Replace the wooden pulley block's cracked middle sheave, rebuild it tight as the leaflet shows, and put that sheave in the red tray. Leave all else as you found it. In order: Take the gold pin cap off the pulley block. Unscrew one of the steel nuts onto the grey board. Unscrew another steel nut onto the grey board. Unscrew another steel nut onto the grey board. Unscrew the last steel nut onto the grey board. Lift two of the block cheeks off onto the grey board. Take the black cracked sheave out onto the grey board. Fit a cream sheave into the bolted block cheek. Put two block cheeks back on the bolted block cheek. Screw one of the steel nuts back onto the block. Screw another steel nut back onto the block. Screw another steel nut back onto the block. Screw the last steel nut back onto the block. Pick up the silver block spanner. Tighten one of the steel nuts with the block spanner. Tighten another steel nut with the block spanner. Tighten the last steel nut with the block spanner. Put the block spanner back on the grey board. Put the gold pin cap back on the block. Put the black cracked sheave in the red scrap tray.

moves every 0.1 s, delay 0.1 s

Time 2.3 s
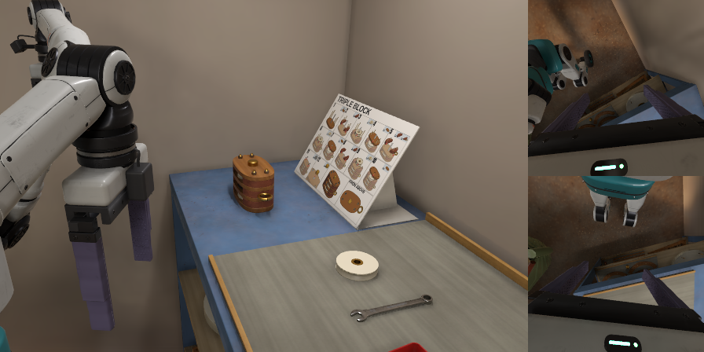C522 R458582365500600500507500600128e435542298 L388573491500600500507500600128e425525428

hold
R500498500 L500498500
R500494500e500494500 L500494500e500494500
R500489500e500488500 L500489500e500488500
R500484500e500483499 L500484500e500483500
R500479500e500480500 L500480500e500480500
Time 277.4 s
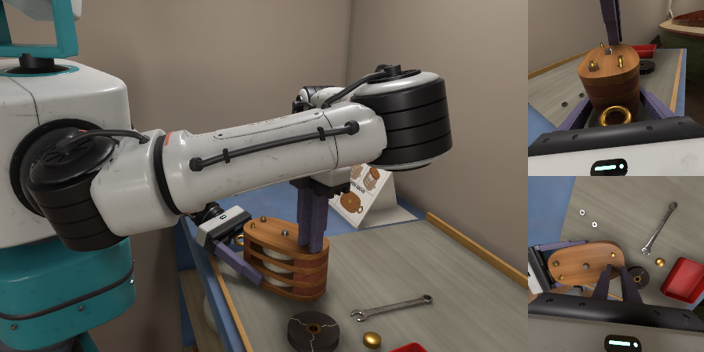C522 R524603425500600500575500434022e535524352 L509626442577531444441500420098e402567513

R500500500500443500500
R499500500500443500500
R500501500500443500500
R500500501500442500500e501504499
R500500500500442500500
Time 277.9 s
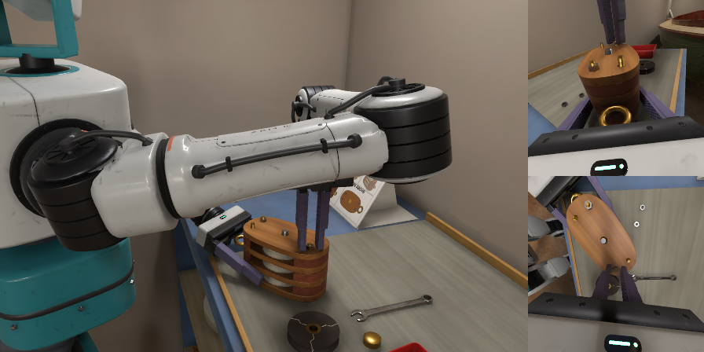C522 R524603425500600500593500536022e535526352 L509626442577531444441500420098e402567513

R500500500500443500500
R500500500500443500500e500501500
R500501500500442500500
R500500500500442500500
R500500500499443500500
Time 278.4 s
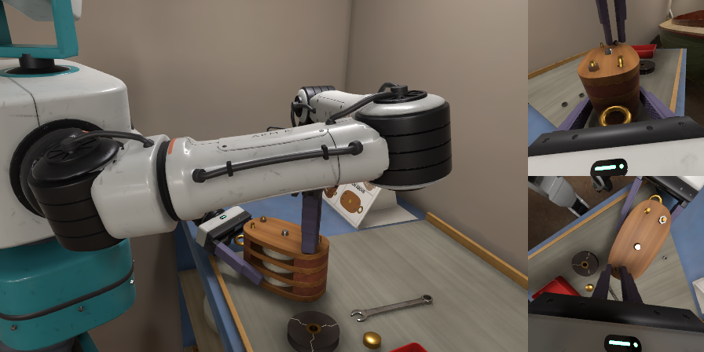C522 R524603425500600500510500599022e536528351 L509626442577531444441500420098e402567513

R500500500499443500500
R500500500500443500500e500501500
R501500500500443500500
R500500500500442500500
R500501500500446500500
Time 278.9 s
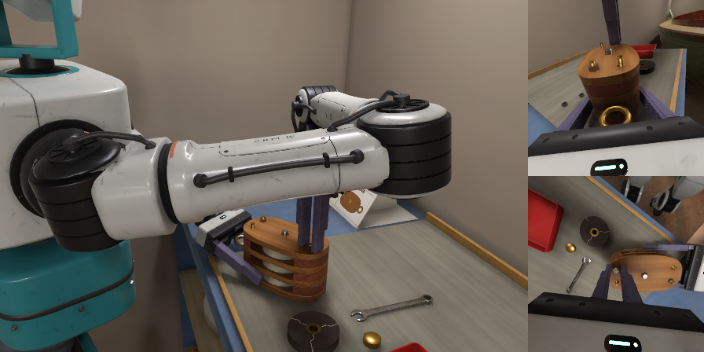C522 R524603425500600500417500555022e536530351 L509626442577531444441500420098e402567513

R500500500500467500500
R500500500500489500500
hold
hold
R500500500500500500478
hold
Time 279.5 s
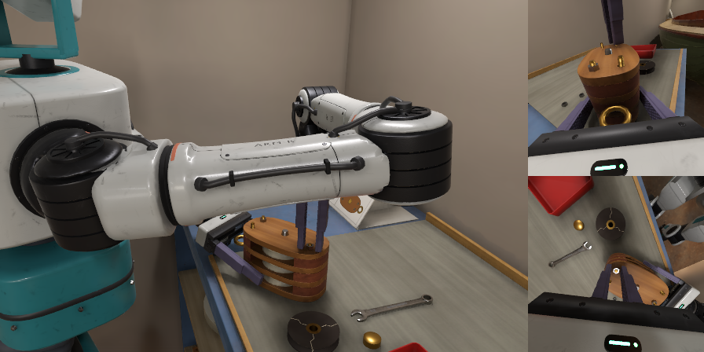C522 R524603425500600500404500529022e536531351 L509626442577531444441500420098e402567513

hold
hold
R501500500500504500500
R501500500500524500500e499495502
R501500500499546500500
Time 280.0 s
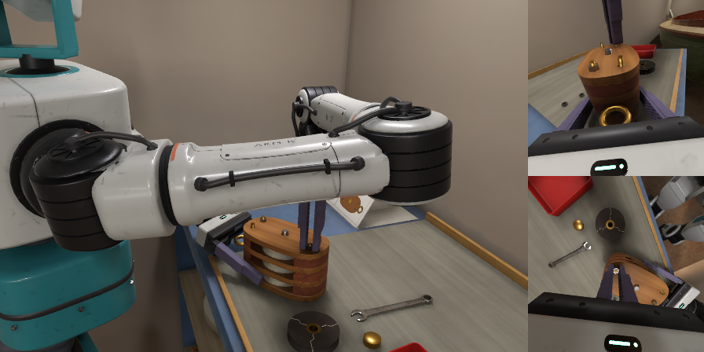C522 R524603425500600501406500535012e536530351 L509626442577531444441500419098e402567513

R501500500500556500500
R501500500500558500500
R501500500500558500500e499494502
R501500500500558500500
R501500500500558500500
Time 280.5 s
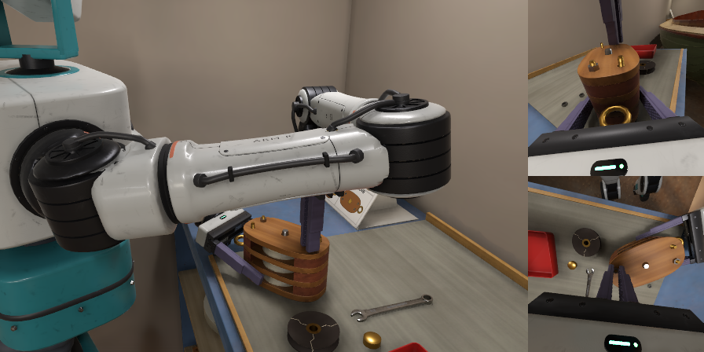C522 R523603425500600500484500599012e536528351 L509626442577531444441500419098e402567513

R501500499500558500500
R501500499500557500500
R501500499499557500500e499494501
R501500499499558500500
R501500499500558500500
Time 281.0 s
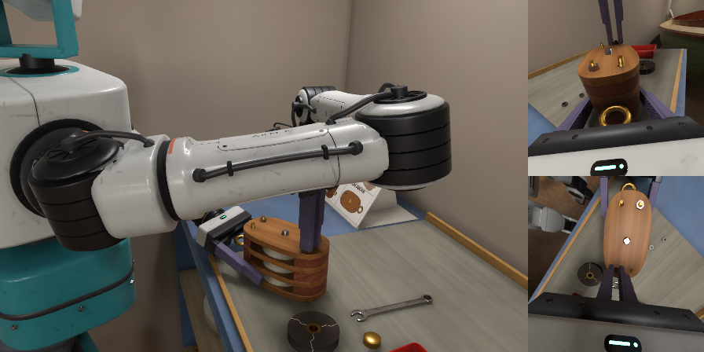C522 R524604426500600500580500560012e535526352 L509626442577531444441500419098e402567513

R501500499500558500500e499495499
R500500498499558500500
R500500498499558500500
R500500498499557500500e498492502
R500500499499557500500
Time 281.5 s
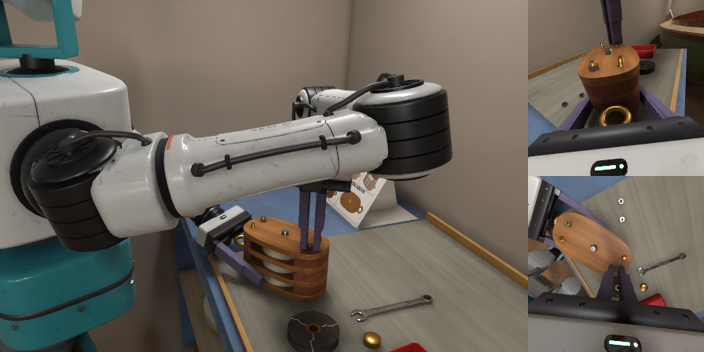C522 R524604426500600500590500456012e535524352 L509626442577531444441500420098e402567513

R500500499499558500500
R500500499500558500500
R499500499500557500500
R499500499500557500500e498492501
R499500499500558500500
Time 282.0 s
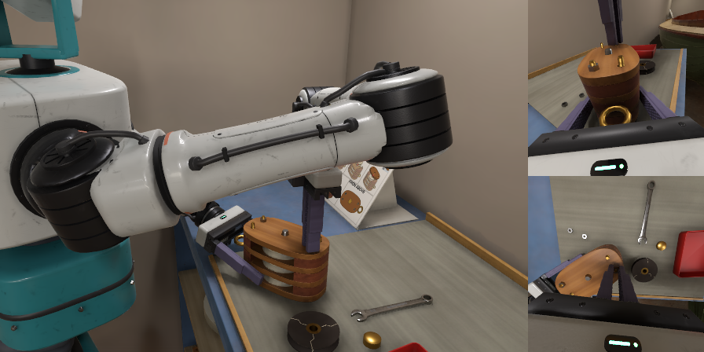C522 R524604425500600500492500400012e534521352 L509626442577531444441500420098e402567513

R499500500500558501500
R499500500500553501500
R500500500500533500500
hold
R500500500500502500500
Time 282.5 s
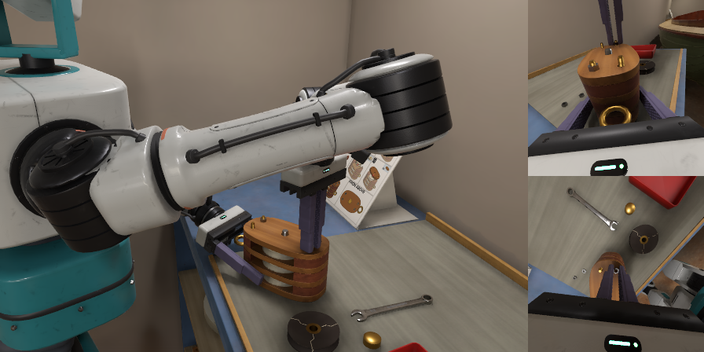C522 R524604425500600500427500431012e533519353 L509626442577531443440500420098e402567513

hold
hold
R500500500500500500515
R500500500500500500510
hold
hold
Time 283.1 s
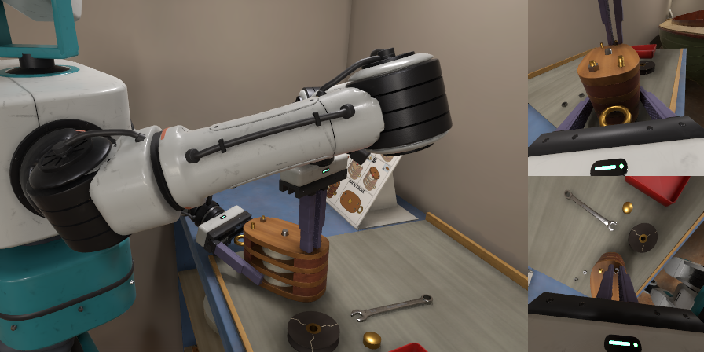C522 R524604425500600500427500432026e533519353 L509626442577531444441500420098e402567513

R500500500500496500500
R500500500500475500500e500500501
R500500500500454500500
R500500500500445500500
R500500500500443500500
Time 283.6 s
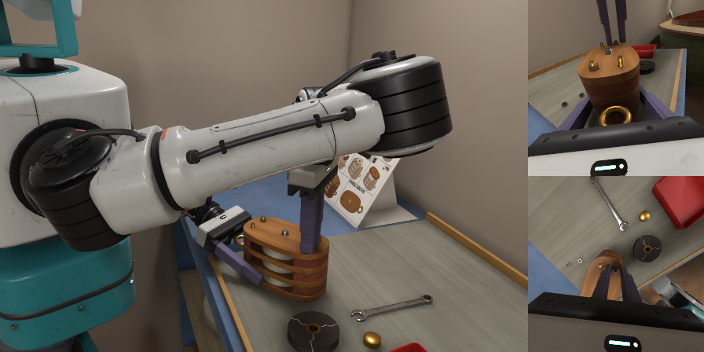C522 R524604425500600500476500403022e534520352 L509626442577531444441500420098e402567513

R501500500500442500500
R500500501500442500500e501504500
R500501500500443500500
R500500500500443500500
R500500500500443500500
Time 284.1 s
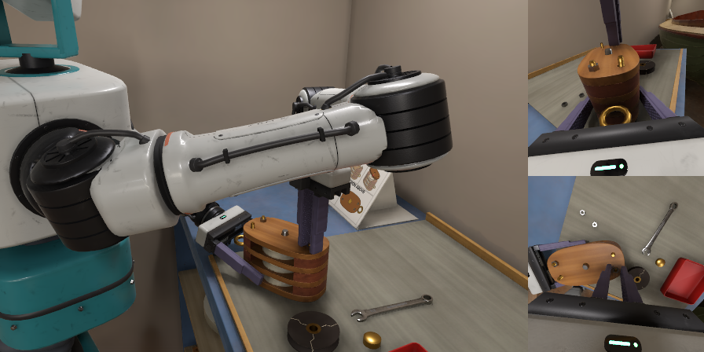C522 R524604425500600500575500434022e535524352 L509626442577531444441500420098e402567513

R500500501500442500500e501504499
R500500500500442500500
R500500500500443500500
R500500500500443500500e501504498
R500500500500443500500
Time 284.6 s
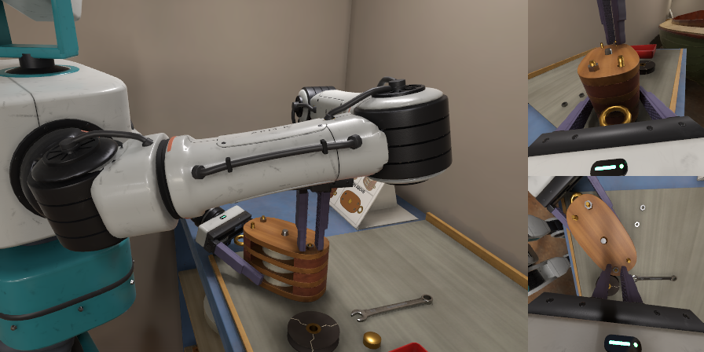C522 R524604425500600500593500536022e535526352 L509626442577531444441500420098e402567513

R500500500500443500500
R500501500500442500500e500501501
R500501500500442500500
R500500500500443500500
R501500500500443500500
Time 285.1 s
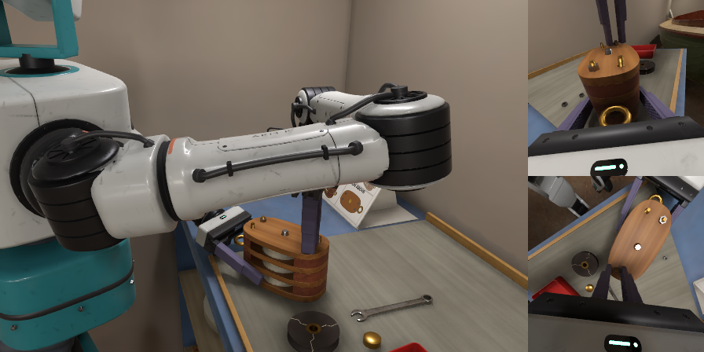C522 R524604425500600500511500599022e536528351 L509626442577531444441500420098e402567513

R501500500500442500500
R500500500499443500500e500500501
R500500500499443500500
R500500501500442500500
R500500500500446500500
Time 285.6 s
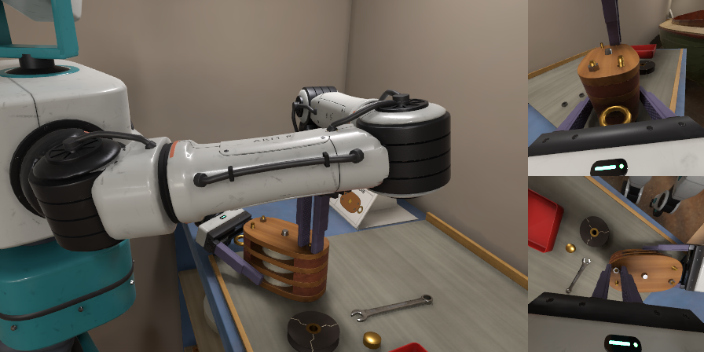C522 R524604425500600500417500555022e536530351 L509626442577531444441500420098e402567513

R500500500500467500500
R500500500500489500500
hold
hold
R500500500500500500478
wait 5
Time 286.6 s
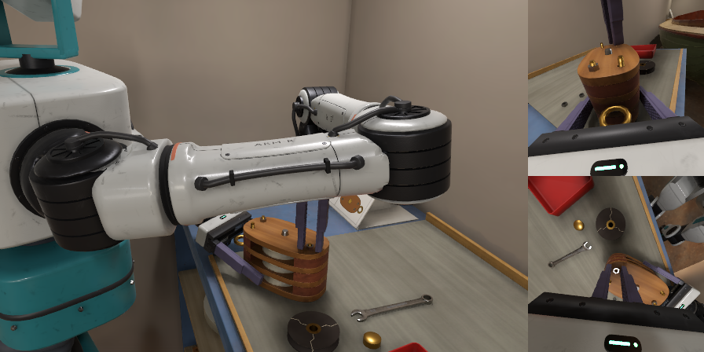C522 R524604425500600500404500529022e536531351 L509626442577531444441500420098e402567513

hold
hold
R501500500500513500500
R501500500500536500500e499494501
R501500500500552500500
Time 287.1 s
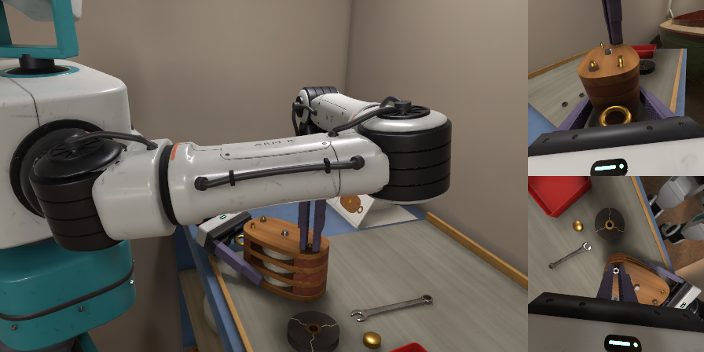C522 R524604425500600500414500551012e536530351 L509626442577531444441500419098e402567513

R501500500500557499500
R501500500500558500500
R501500500500558500500
R501500499500558500500e499495501
R501500499500557500500
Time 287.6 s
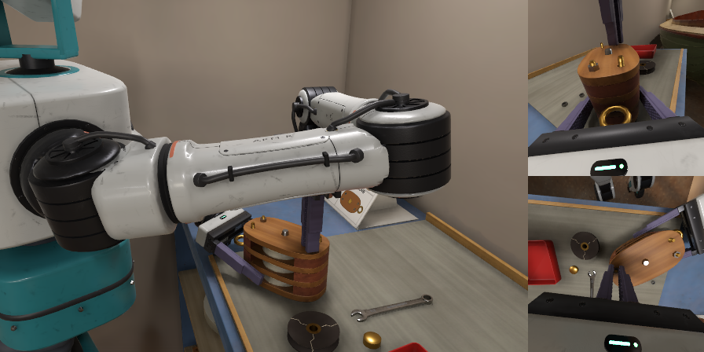C522 R524604426500600500495500600012e536529351 L509626442577531444441500419098e402567513

R501500499500557500500
R501500499499557500500
R501500499499558500500e499494501
R501500499500558500500
R500500499500557500500
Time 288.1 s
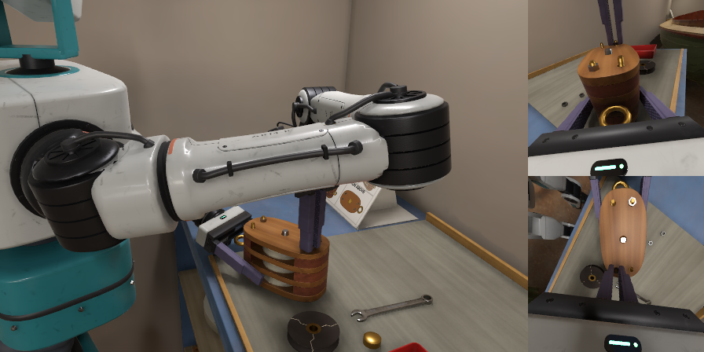C522 R524604426500600500586500550012e535527352 L509626442577531444441500419098e402567513

R500500499500557500500e499495501
R500500499499558500500
R500500499499558500500
R500500499500557500500e498492501
R500501499500557500500
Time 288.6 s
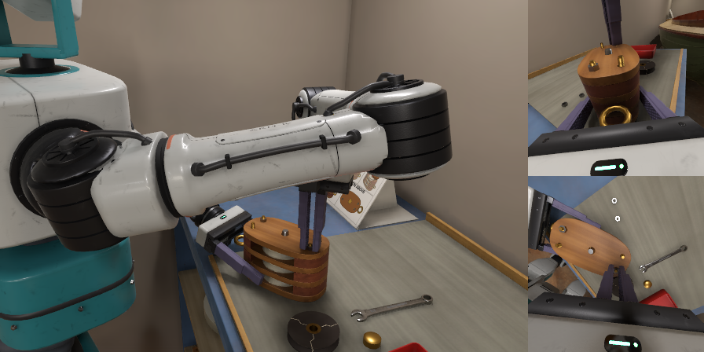C522 R524604426500600500578500438012e535524352 L509626442577531444441500420098e402567513

R500501499500557500500
R500501499499557500500
R500501499499558500500
R500501499500558500500e498492501
R500501500500557500500
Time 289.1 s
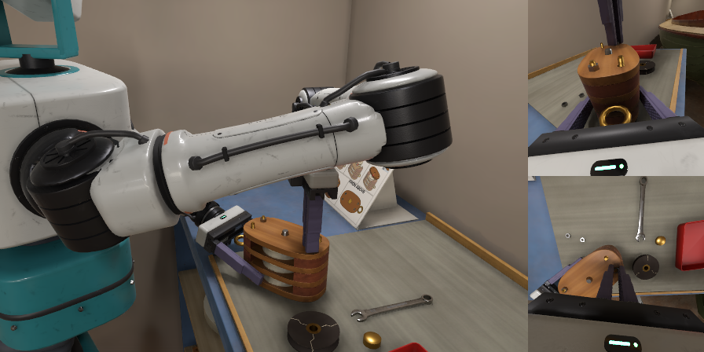C522 R524604425500600500492500400012e534521352 L509626442577531444441500420098e402567513

R500501500500557500500
R500501500500544500500
R500500500500521500500
hold
hold
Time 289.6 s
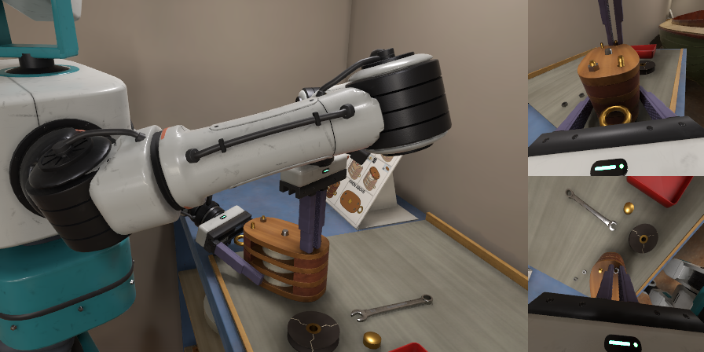C522 R524604425500600500427500431012e533519353 L509626442577531444441500420098e402567513

R500500500500500500514
R500500500500500500510
hold
hold
hold
hold
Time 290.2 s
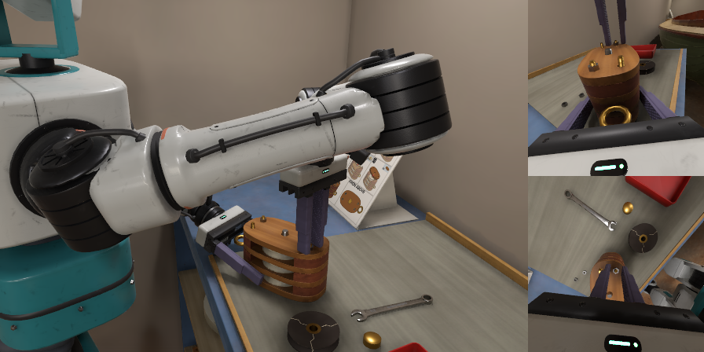C522 R524604425500600500427500431022e533519353 L509626442577531444441500420098e402567513

R500500500500496500500
R500500500500476500500
R500501500500455500500e501504500
R500500501500445500500
R500500501500442500500
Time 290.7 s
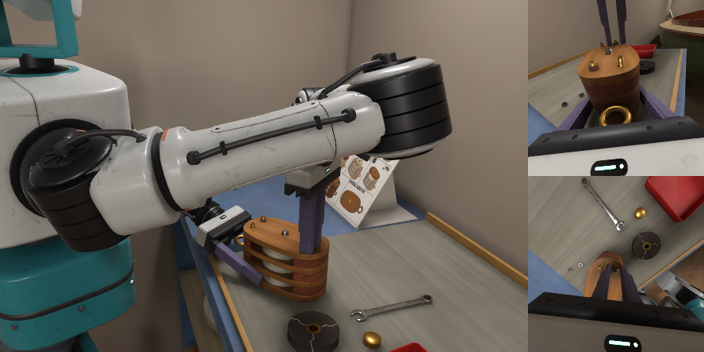C522 R524604425500600500466500406022e534521353 L509626442577531444441500420098e402567513

R500500500500442500500
R500500500500443500500e501504499
R500501500500443500500
R501500500500442500500
R501500500500443500500
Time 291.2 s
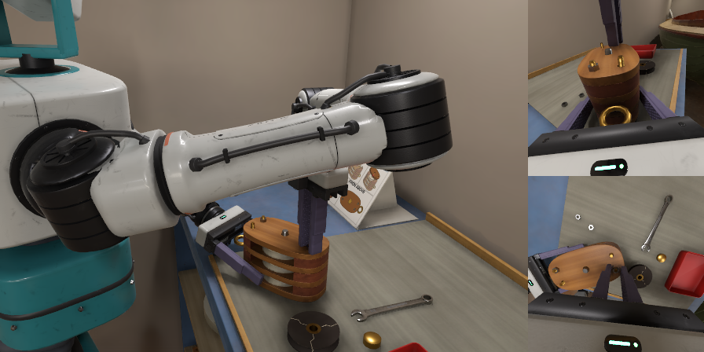C522 R524604425500600500568500426022e535524352 L509626442577531444441500420098e402567513

R500500500500443500500e501504499
R500500500500442500500
R500500500500442500500
R500500500500443500500e500502501
R500500500500443500500
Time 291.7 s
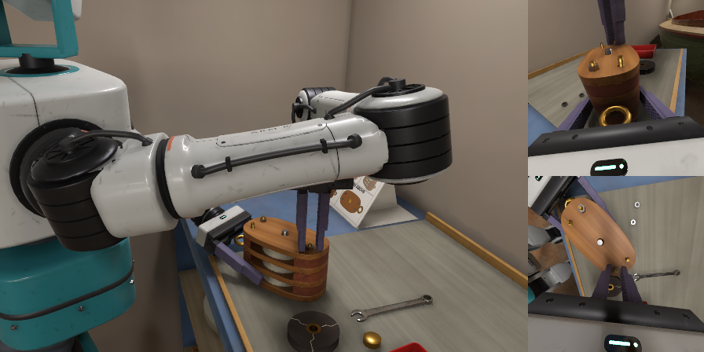C522 R524604425500600500597500526022e535526352 L509626442577531444441500420098e402567513

R500500500500443500500
R500501500500443500500
R500500500500442500500
R500500500499442500500e500501502
R500500500500443500500
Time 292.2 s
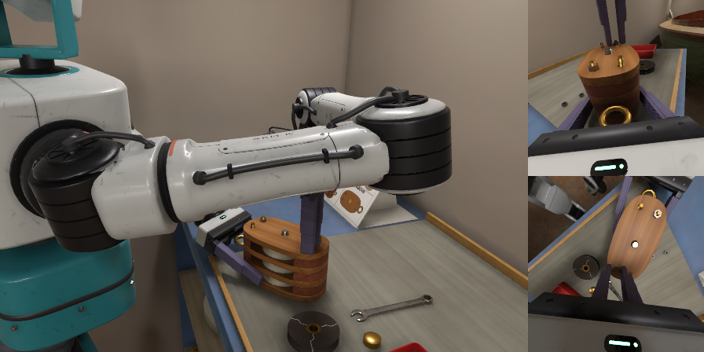C522 R524604425500600500521500598022e536529351 L509626442577531444441500420098e402567513

R500500501500443500500
R500500500500443500500
R500500500500442500500e500500500
R500500500500442500500
R500500500500447500500
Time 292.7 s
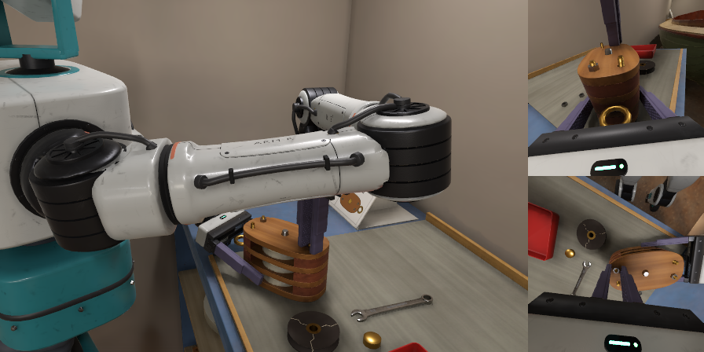C522 R524604425500600500423500564022e536530351 L509626442577531444441500420098e402567513

R500501500500467500500
hold
hold
R500500500500500500500
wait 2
R500500500500500500478
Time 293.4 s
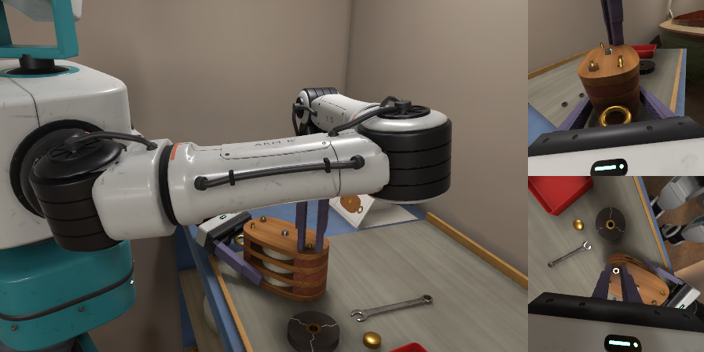C522 R524604425500600500404500528022e536531351 L509626442577531444441500420098e402567513

hold
hold
hold
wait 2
R501500500500504499500
R501500500500524500500
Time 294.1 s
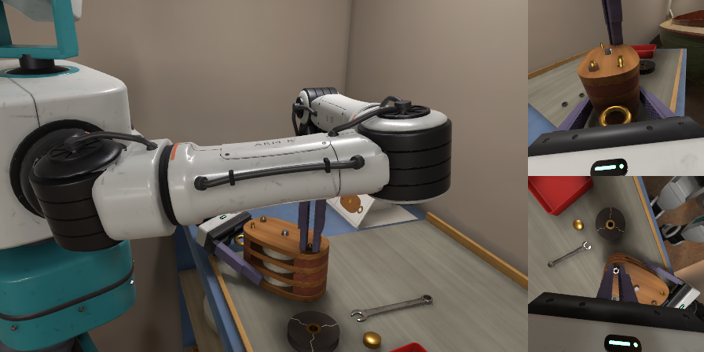C522 R524604425500600500404500529012e536531351 L509626442577531444441500419098e402567513

R501500500500544500500
R501500500500553500500e499494502
R501500500500555500500
R501500500500556500500
R501500500500556500500
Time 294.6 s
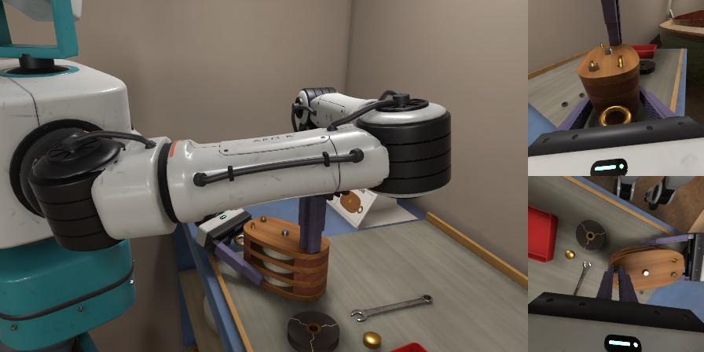C522 R524604425500600500460500592012e536529351 L509626442577531444441500419098e402567513

R501500499500556500500
R501500499500556500500e499494500
R501500499500555500500
R501500499500555500500
R500500499499556500500
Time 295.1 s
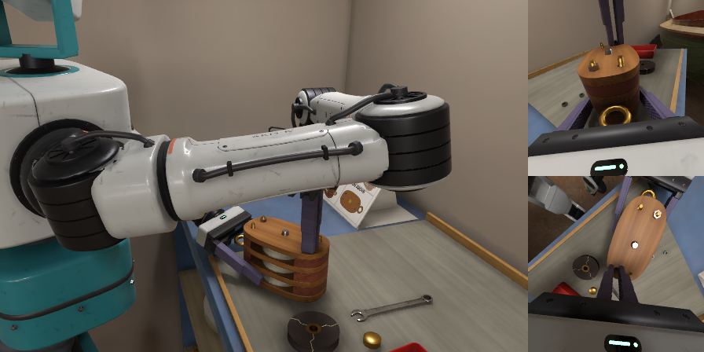C522 R524604426500600500560500580012e535528352 L509626442577531444441500419098e402567513

R500500499499556500500e499495501
R500500499500555500500
R500500499500555500500
R500500499500556500500e499494500
R500500499500556500500
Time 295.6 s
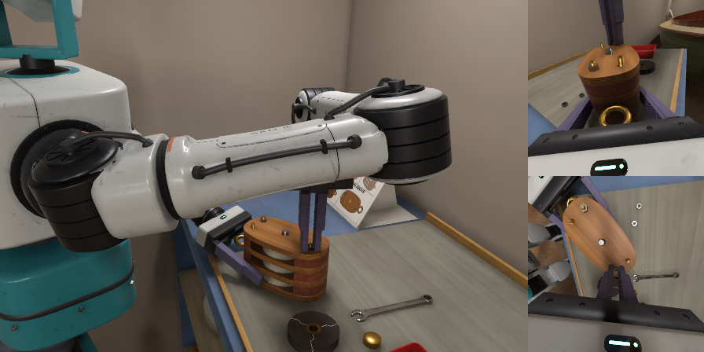C522 R524604426500600500597500477012e535525352 L509626442577531444441500420098e402567513

R500500499500555500500
R500500499500555500500
R500500499500556500500e498492501
R500500499500556501500
R500500499499556501500
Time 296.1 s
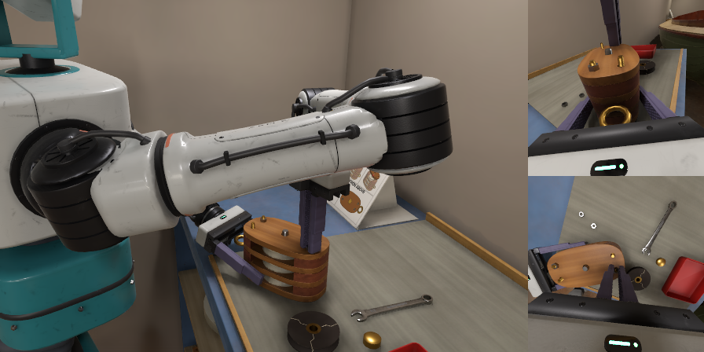C522 R524604426500600500538500408012e534522352 L509626442577531444441500420098e402567513

R500500499499556500500
R500500499499556500500
R500500500500553500500e498493502
R500500500500534500500
hold
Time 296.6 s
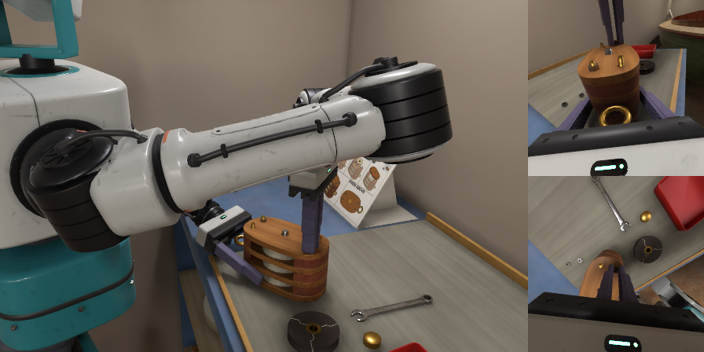C522 R524604425500600500445500417012e534520352 L509626442576531443440500420098e402567513

hold
hold
R500500500500501500514
R500500500500501500511
hold
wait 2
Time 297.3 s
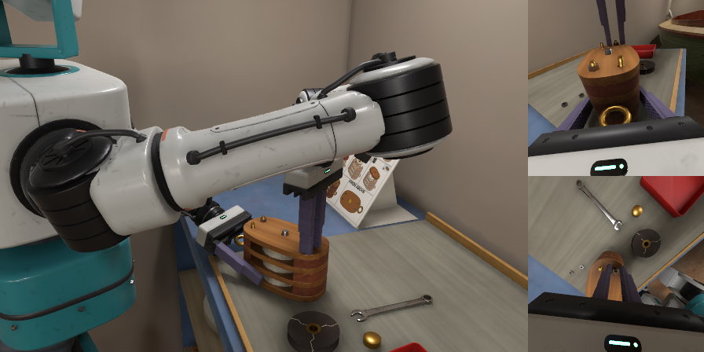C522 R524604425500600500441500419026e534520353 L509626442576531443440500420098e402567513

hold
R500495501500497500500
R500484504500491500500
R503481514500480500500
R506488530500466500500
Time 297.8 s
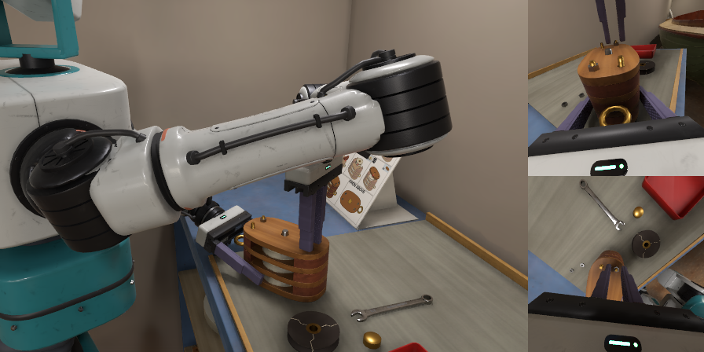C522 R524600427500600500449500414023e533518354 L509626442577531444441500420098e402567513

R508496542499456500500
R508499546500453500500
R508500545501452500500
R509500545501452499500
R509504545501453499500
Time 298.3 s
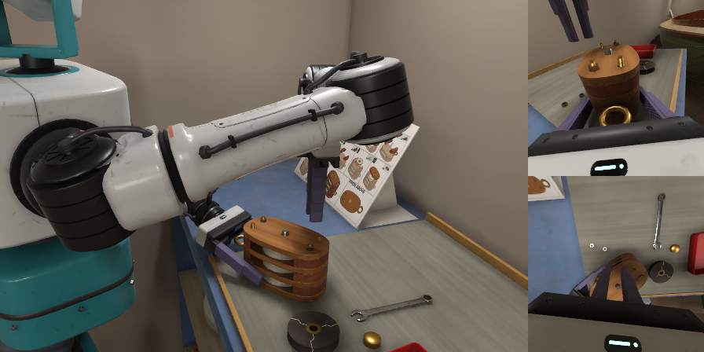C522 R528598449499600499530500405023e529524377 L509626442577531444441500420098e402567513

R508510543501453499500
R507521535501453499500
R505533524501452499500
R504542513501452499500
R502546505501453499500
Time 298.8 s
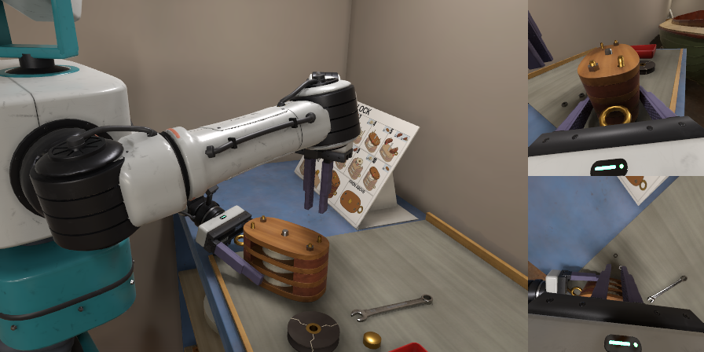C522 R531609468499600499593500464023e521536394 L509626442577531444441500420098e402567513

R501541501501459500500
R501531500501468500500
R501519500501480499500
R500508500500492499500
R500501500500498500500
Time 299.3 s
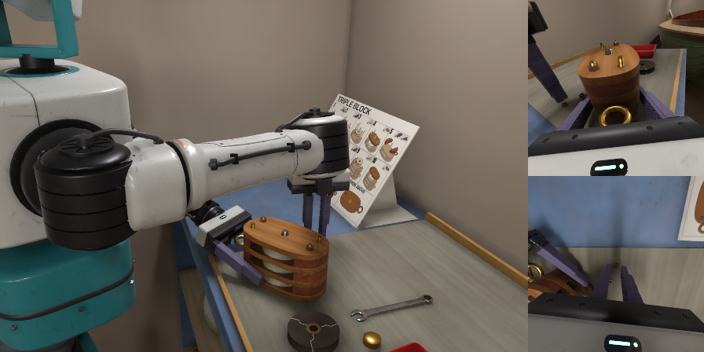C522 R531625468500600500597500523023e520544395 L509626442577531444441500420098e402567513

R500500500
hold
R500504500500501500500
R500512501
R500515501
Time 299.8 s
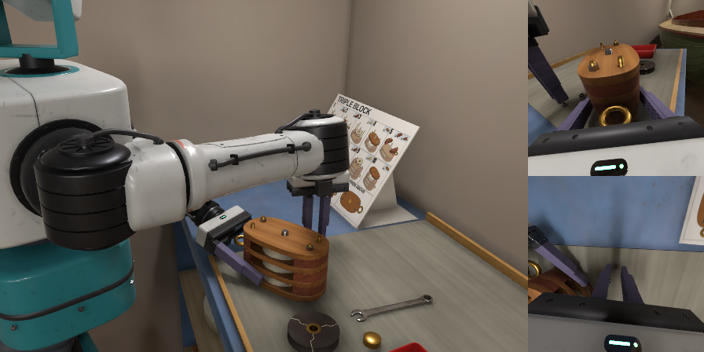C522 R531627468500600500597500523023e520545396 L509626442577531444441500420098e402567513

R500512501
R500507500
R500503500
hold
hold
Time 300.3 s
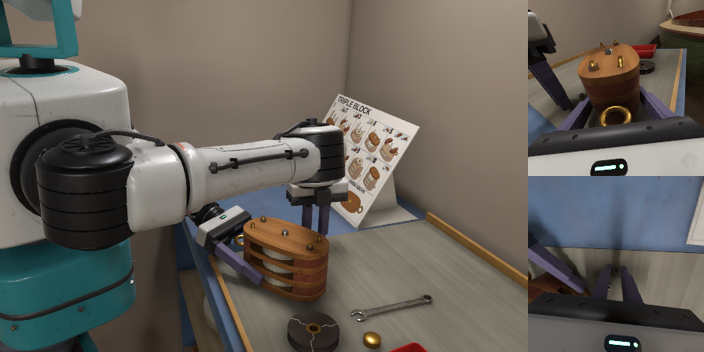C522 R531631468500600500597500523023e519547396 L509626442577531444441500420098e402567513

hold
R500500500500500500477
hold
hold
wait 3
R500493500500496500500
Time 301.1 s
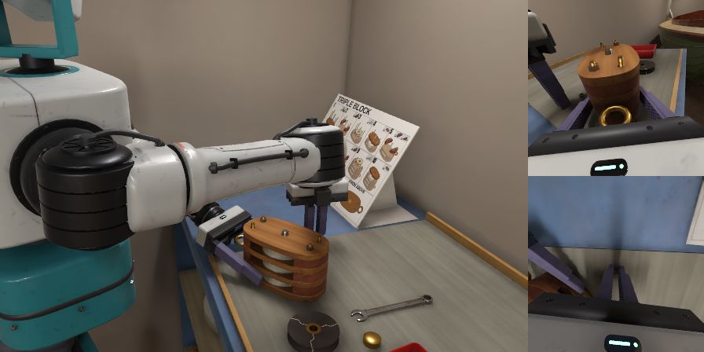C522 R531631468500600500597500523012e519547396 L509626442577531444441500420098e402567513

R500480500500487500500
R500466500500474500500
R500454500499460500500
R498448499499452500500e502472495
R493447496499449501500e502470492
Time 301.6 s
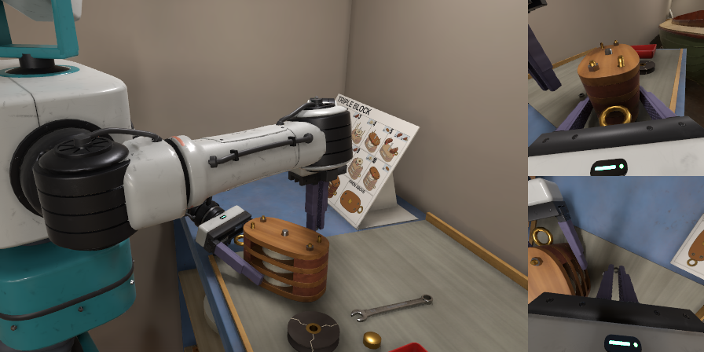C522 R531608468501600500562499578012e521537394 L509626442577531444441500420098e402567513

R483456489499448501500
R469471480499448500500
R460485474500448500500
R455495471499449501500
R454500470498449501500
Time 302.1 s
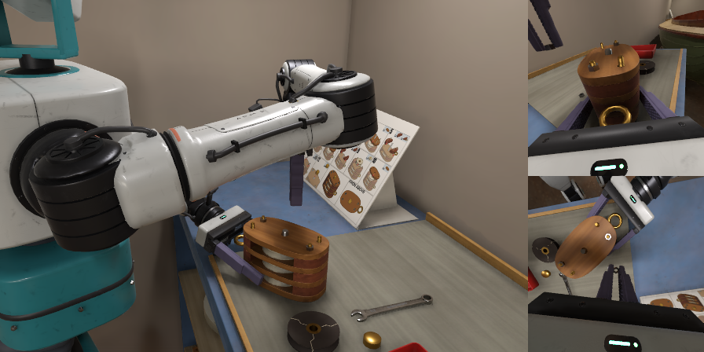C522 R514597457501600501478499598012e527528383 L509626442577531444441500420098e402567513

R454501471499449501500
R461504475499456501500
R473509482499468501500
R485509491499481501500
R495505497
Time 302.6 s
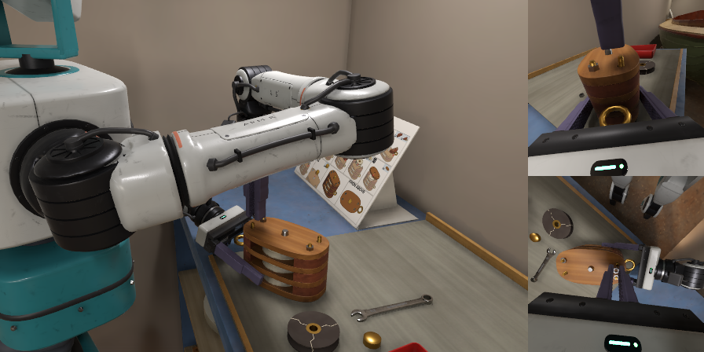C522 R497599446500600500420500560012e530529378 L509626442577531444441500420098e402567513

hold
R500501500
hold
R500502500
R499505500
R499508499e500500500
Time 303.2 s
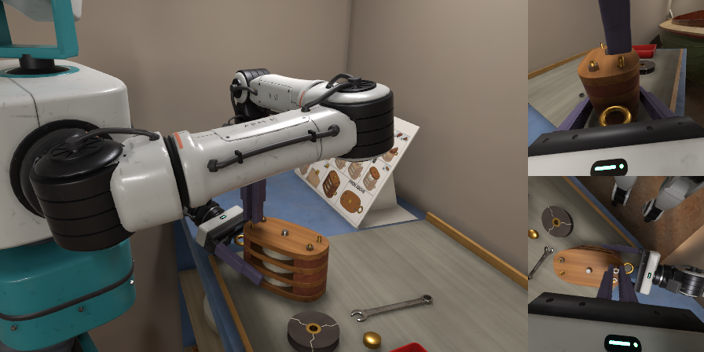C522 R496600446500600500420500560012e530530378 L509626442577531444441500420098e402567513

R499509500
R500506500
hold
hold
R500503500500523500500
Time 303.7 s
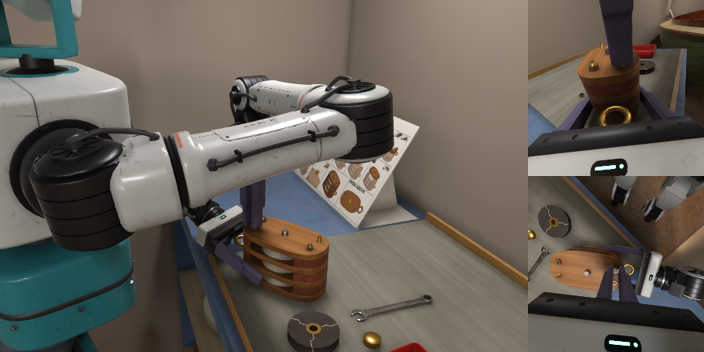C522 R496603446500600500420500560012e530530378 L509626442577531444441500420098e402567513

R500503500500546500500
R500503500500554500500
R500502500500555500500
R500502500500556500500e499494500
R500502499500556501500
